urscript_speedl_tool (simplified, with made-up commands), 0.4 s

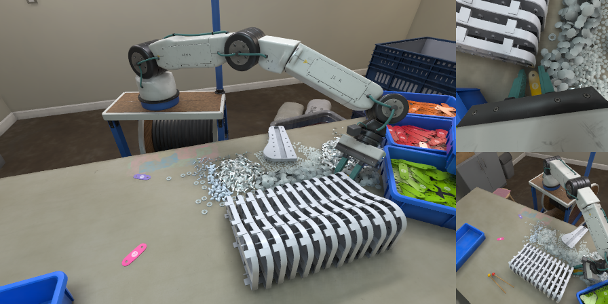R 313 465 465, -47 80 -38, -63 0 78, 26. Camera 481, -2 60 80, 100 3 0

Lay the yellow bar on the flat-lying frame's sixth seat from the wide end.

speedl(in_tool([0.000, 0.000, 0.000, 0.00, 0.00, 0.00]), a=5)
rq_move(255)
